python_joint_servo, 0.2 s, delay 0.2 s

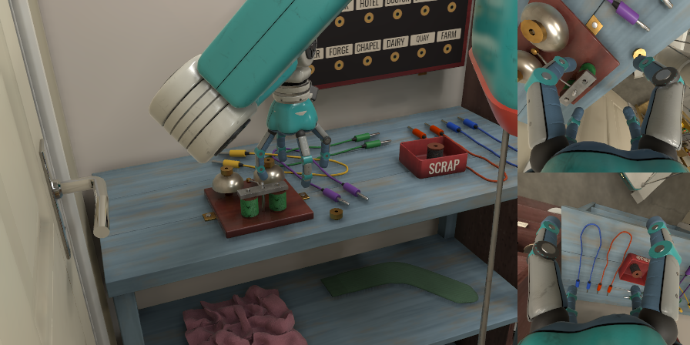R joints 58 -2 -43 57 40 -97 -37, 483 14 981, 0 0 -100, 0 100 0, 126, tips 0 -73 123, 72 0 123, 0 72 123, -72 0 123. L joints -14 44 -1 115 43 -95 135, 261 449 902, -1 0 -100, 52 -86 0, 96, tips 0 55 124, 53 0 123, 0 -54 123, -52 0 123. Torso joints 619. Base. Camera -566 302 1324, 86 22 -45, 22 -97 -5
right.servo_j([1.017, -0.029, -0.759, 1.001, 0.706, -1.691, -0.644])
right.gripper.move(0.126)
right.move_thumb(0.000, -0.073, 0.123)
right.move_index(0.072, 0.000, 0.123)
right.move_middle(0.000, 0.072, 0.123)
right.move_ring(-0.072, 0.000, 0.123)
left.servo_j([-0.243, 0.769, -0.011, 2.010, 0.757, -1.656, 2.355])
left.gripper.move(0.096)
left.move_thumb(0.000, 0.055, 0.124)
left.move_index(0.053, 0.000, 0.123)
left.move_middle(0.000, -0.054, 0.123)
left.move_ring(-0.052, 0.000, 0.123)
torso.move(0.619)
base.move(0.000, 0.000, 0.000)

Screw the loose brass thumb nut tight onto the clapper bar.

left.servo_j([-0.176, 0.672, -0.148, 2.049, 0.639, -1.703, 2.460])
left.gripper.move(0.071)
left.move_thumb(0.000, 0.045, 0.123)
left.move_index(0.035, 0.000, 0.123)
left.move_middle(0.000, -0.036, 0.123)
left.move_ring(-0.034, 0.000, 0.123)
